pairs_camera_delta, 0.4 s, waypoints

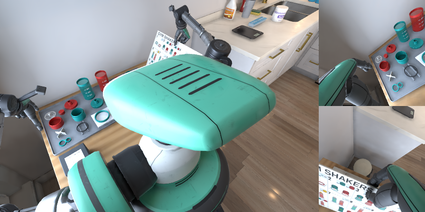R 112 -407 1057, -39 60 69, 78 -19 60, 1, tips 16 38 124, 25 54 126, 8 54 125, -10 43 56, -22 42 51. L -494 49 653, 1 66 75, 60 59 -53, 96, tips 15 12 123, 23 -106 124, 6 -106 125, -10 -40 66, -22 -39 60. Base. Camera 786, -2 -66 -75

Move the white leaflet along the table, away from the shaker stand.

R: position x=+0 y=+0 z=+1 grip=+23 thumb thumb_x=+0 thumb_y=-13 thumb_z=+0 index index_x=+0 index_y=+15 index_z=-1 middle middle_x=+0 middle_y=+15 middle_z=-1 ring ring_x=+0 ring_y=-3 ring_z=+3 little little_x=+1 little_y=-3 little_z=+3 | L: position x=+0 y=+0 z=+0 thumb thumb_x=+0 thumb_y=+0 thumb_z=+0 index index_x=-1 index_y=+0 index_z=+0 middle middle_x=+0 middle_y=+0 middle_z=+0 ring ring_x=+0 ring_y=+0 ring_z=+0 little little_x=+1 little_y=+0 little_z=+1 | base forward=+0 left=+0 turn_left=+0.0
